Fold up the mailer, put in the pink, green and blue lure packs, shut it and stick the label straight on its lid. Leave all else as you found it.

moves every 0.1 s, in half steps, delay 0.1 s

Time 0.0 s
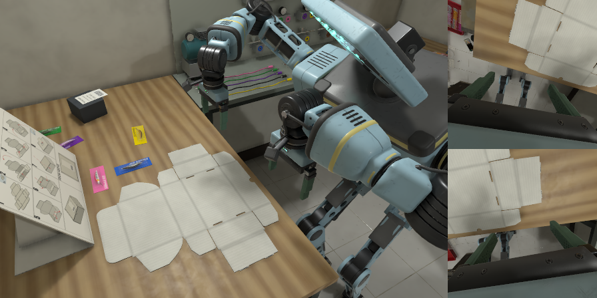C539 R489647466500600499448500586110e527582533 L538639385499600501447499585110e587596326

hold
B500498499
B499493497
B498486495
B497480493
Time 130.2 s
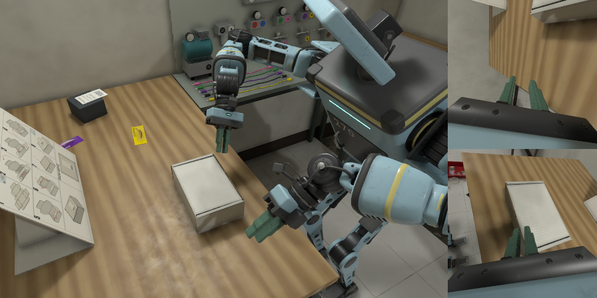C539 R496654434486571431409464481000e514611549 L513647350428564473560577522028e612595318

R513496545508550479500e514490520
R513492545506550479500e514486518
R513496545506550479500
R513494545506550481500
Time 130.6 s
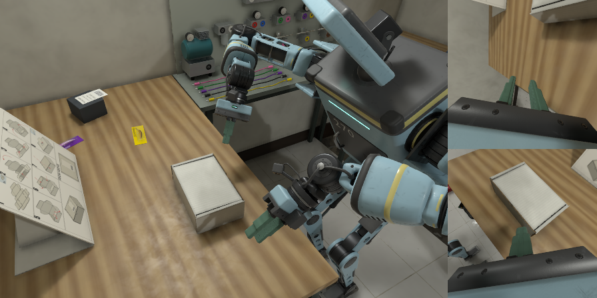C539 R499652444473577442404478516000e517608553 L513647350428564473560576522028e612595318

R513496545508552481500
R513496545508552479500
R513496543508550479500
R513494545506550481500e506480499
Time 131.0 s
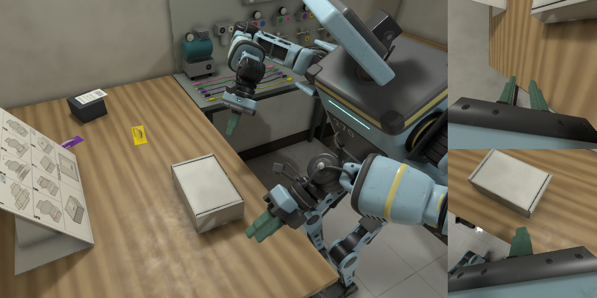C539 R502651453465584458414490551000e519606554 L513647350428564473561576522028e612595318

R513494545506550481500
R513494545508550479500
R513496545508552479500
R513496543508552481500
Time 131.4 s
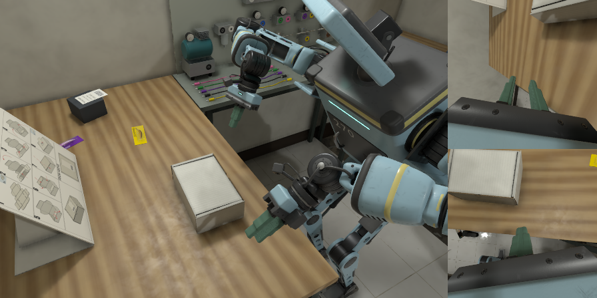C539 R505650463465591476439498579000e520603554 L513647350428564473561576522028e612595318

R513494541506546481500
R507496525503528488500
R501500510502510496500
hold
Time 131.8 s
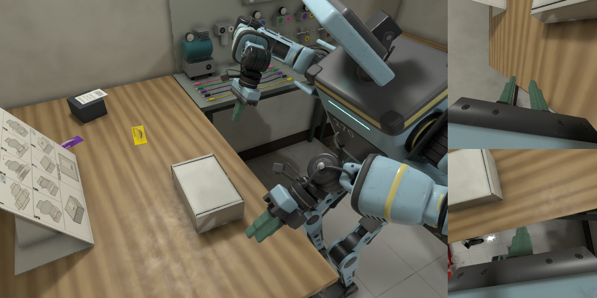C539 R507649469469594485458501591000e520602555 L513647350428564473561576522028e612595318

hold
B500500499
B502499495
B505496487
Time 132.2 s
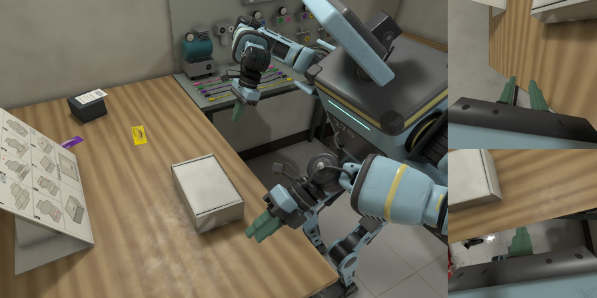C539 R507649470469594486459500591000e520602555 L513647350428564474561577522028e611595318

B508493478
B512490468
B515487459
B518484451
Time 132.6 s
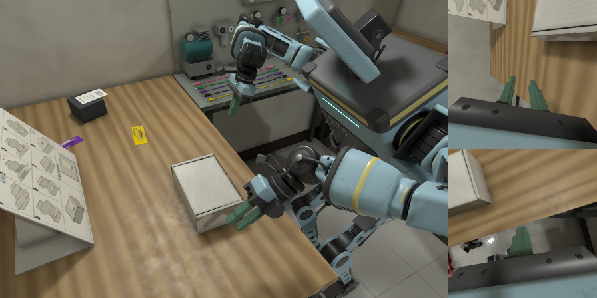C539 R502649483468594489467500594000e523602566 L497647363426564480562576516028e593595323

B521481445
B523479438
B524477432
B526475427
